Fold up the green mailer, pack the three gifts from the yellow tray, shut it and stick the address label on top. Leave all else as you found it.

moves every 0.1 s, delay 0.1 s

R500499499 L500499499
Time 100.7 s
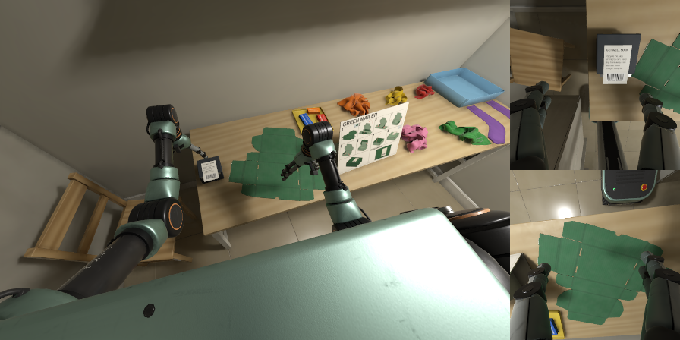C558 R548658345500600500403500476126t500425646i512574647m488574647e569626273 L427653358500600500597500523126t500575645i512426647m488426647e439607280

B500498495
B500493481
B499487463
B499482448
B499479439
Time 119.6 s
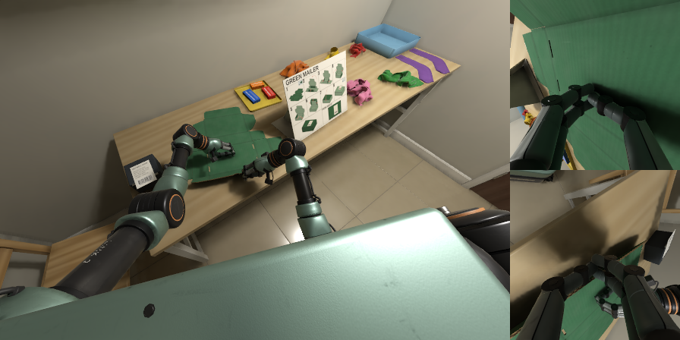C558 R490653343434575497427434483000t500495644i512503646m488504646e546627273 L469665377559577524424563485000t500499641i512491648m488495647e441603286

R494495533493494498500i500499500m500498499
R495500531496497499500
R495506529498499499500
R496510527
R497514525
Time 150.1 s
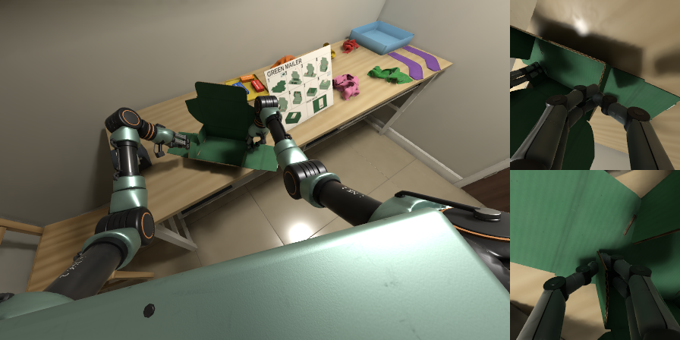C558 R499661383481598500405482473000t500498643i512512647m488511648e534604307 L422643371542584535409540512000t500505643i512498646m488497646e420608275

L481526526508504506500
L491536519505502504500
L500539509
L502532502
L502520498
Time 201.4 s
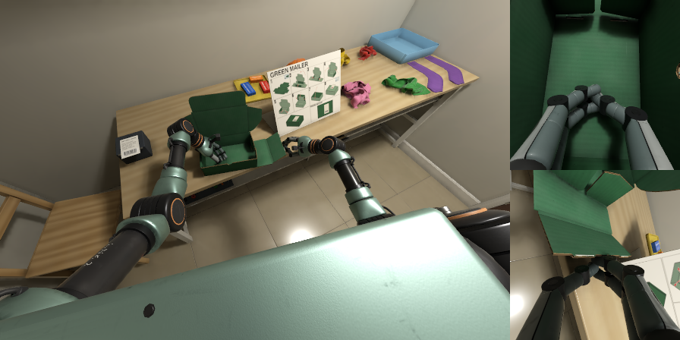C558 R534658383438560551492431572000t500497643i512502646m488503646e585622275 L461664369549587512521502402000t500503643i512500645m488504639e441605284

R498500500
Rt500498501
R498501500t500499500i500499499
R493504499500499501500
R487507497
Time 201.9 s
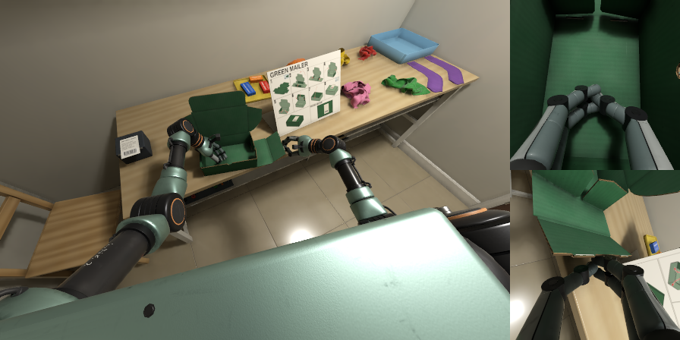C558 R534658382437559551493431572000t500495644i512503646m488503646e584622275 L461664369549587512521502402000t500503643i512500645m488504639e441605284

R484507497500499499500m500498499
R483507497500500497500
R483506498501500496500t500500501i500498499
R484506497501500496500
R490503498
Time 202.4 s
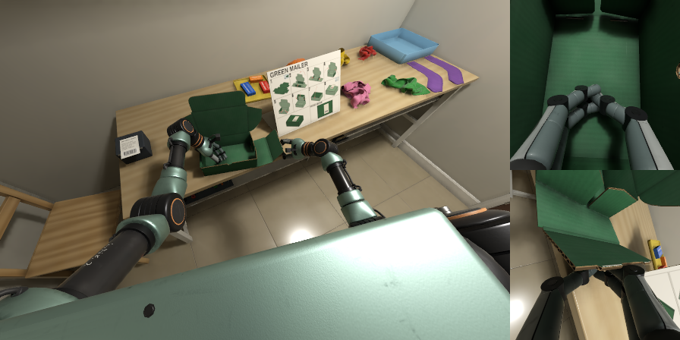C558 R527661381438560551491430571000t500495644i512503646m488503646e578624273 L461664369549587512521502402000t500503643i512500645m488504639e441605284

R496501500
hold
hold
R494496500499500501500
R489490499499500503500
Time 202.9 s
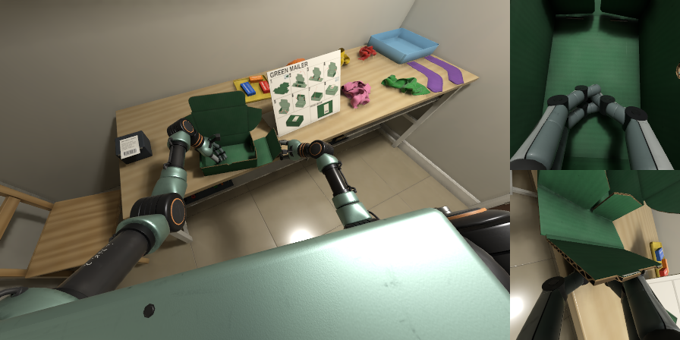C558 R525662380439561551490430571000t500496644i512503646m488503646e576625273 L461664369549587512521502402000t500503643i512500645m488504639e441605284

R487486498499500505500
R488485498499500506500
R486484497498500508500t500499500
R484484497498500509500
R482483496498500508500
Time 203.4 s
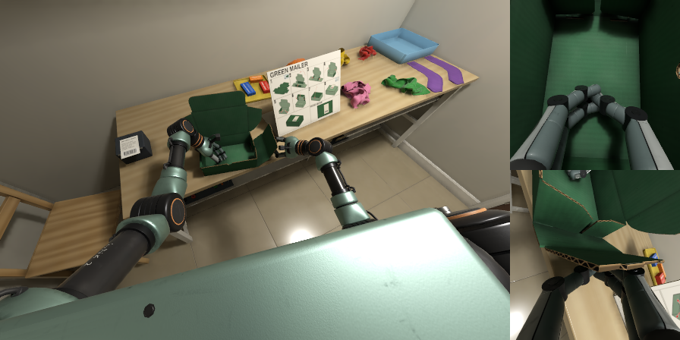C558 R518654378433555550498431573000t500496644i512503646m488503646e575626272 L462664369549587512521502402000t500503643i512500645m488504639e441605284

R481485495499498506500i500499499
R485493494504489497500t500497501i500502500m500502500
R493502495509480488500t500495501i500504500m500504500
R497506496510476485500t500486501i500514500m500514500
R499506498510477485500t500495501i500506500m500506500
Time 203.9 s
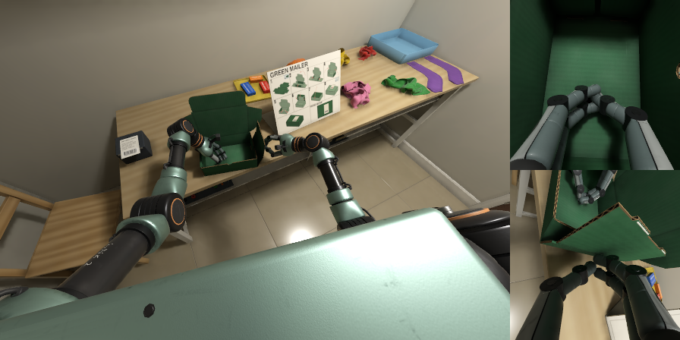C558 R511650375426556537476426563002t500490645i512510647m488508646e571625277 L462664369549587512521502402000t500503643i512500645m488504639e441605284

R498506499508481487500t500490501i500510500m500511501
R497504500507484489500t500496500m500505500
R497504501506485489500t500488500i500511498m500513500
R497504502506486490500t500483500i500517498m500517500
R497503502504491493500i500516498
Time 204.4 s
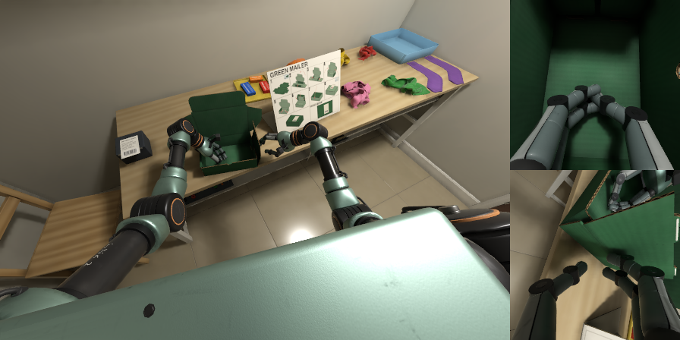C558 R511651374429567524445427540035t500474645i512529646m488524647e568623284 L462664369549587512521502402000t500503643i512500645m488504639e441605284

Ri500513499
Rt500497500
Ri500505500
Ri500502501
Ri500500501
R499500500i500499501
R499500500i500498501
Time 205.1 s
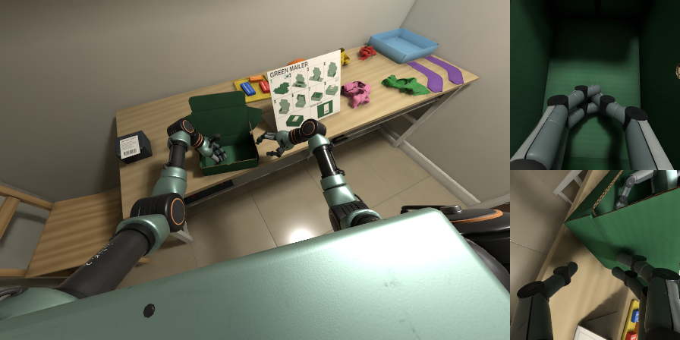C558 R510652374430568523442428538052t500466645i512538646m488533647e567623285 L462664369549587512521502402000t500503643i512500645m488504639e441605284

Ri500498501
Ri500497501
Ri500496501
hold
R496499500i500497501
R490497500
R487497500i500498500
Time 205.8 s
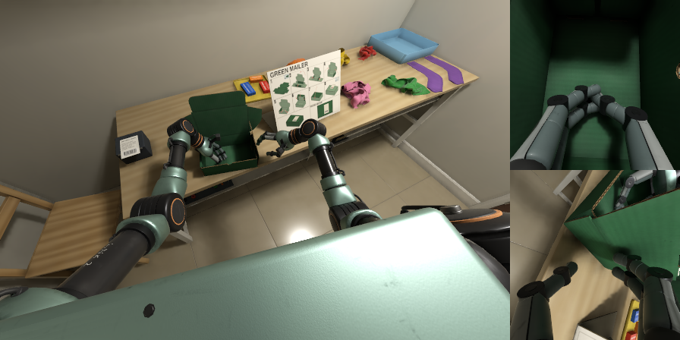C558 R510651374430568523442428538050t500466645i512534647m488533647e566623284 L462664369549587512521502402000t500503643i512500645m488504639e441605284

R488499500
R489502498i500502501
R488504497499500500500i500505501
R488506496i500507502
R487509496i500509503
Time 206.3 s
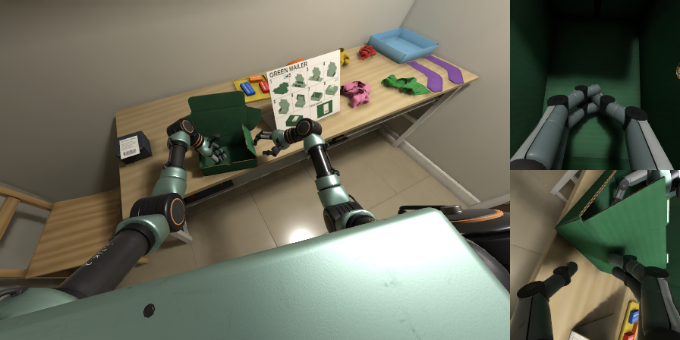C558 R505650375430568524443428538046t500466645i512526645m488533647e561624284 L461664369548587512521502402000t500503643i512500645m488504639e440605284

R488509496i500510503
R492508498i500509503
Ri500503501
hold
Ri500499500
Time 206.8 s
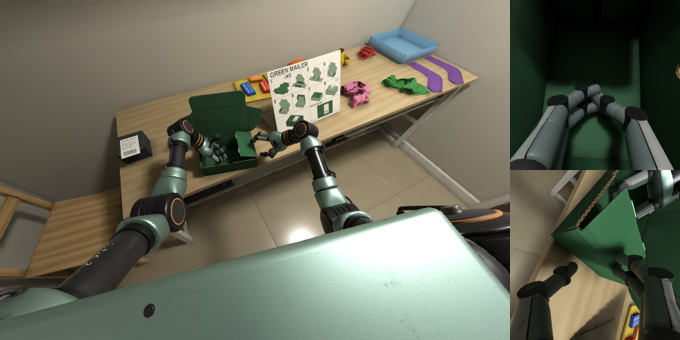C558 R503652374430567523443427538053t500466645i512538648m488534646e560624284 L461664369549587512521502402000t500503643i512500645m488504639e441605284

R496506500i500498500
R495509500i500497500
R495512499i500497500m500498501
R495514499i500496499
R495514500i500496499
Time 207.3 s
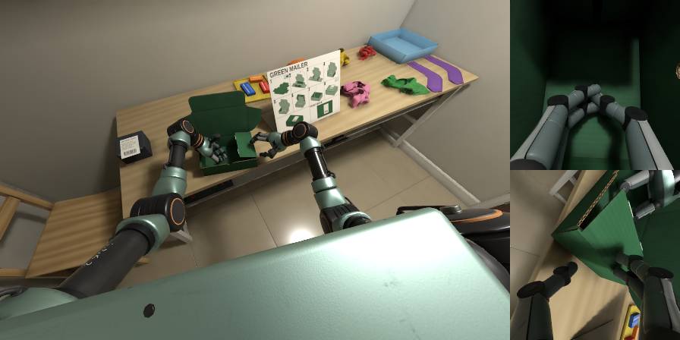C558 R502652374430567524443427537053t500466645i512537648m488535646e560625283 L461664370548587512521502402000t500503643i512500645m488503639e440605284

Ri500495499
R495510501499494494500m500494502
R495506502501485486500i500495499m500492501
R494502503502479481500m500490501
R494500503503477480500m500489500
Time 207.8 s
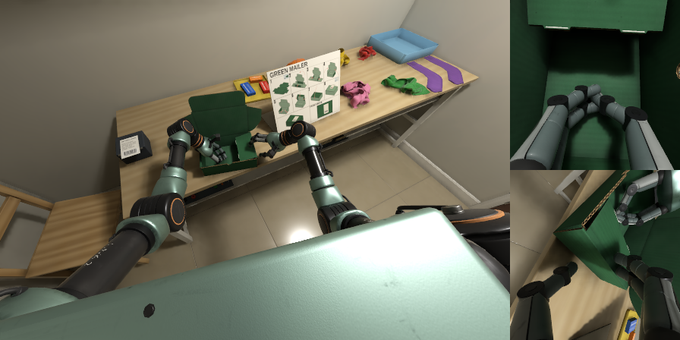C558 R501653374434573518431432526053t500466645i512534646m488538647e555622289 L461664369548587512521502402000t500503643i512500645m488504639e441605284

R495500503504477481500i500497500m500490500
R494501505504476482500m500491500
R492504507502477484500t500502500m500496499
R490506507501481485500t500506499i500497500m500496499
R490509505500487486500m500498499
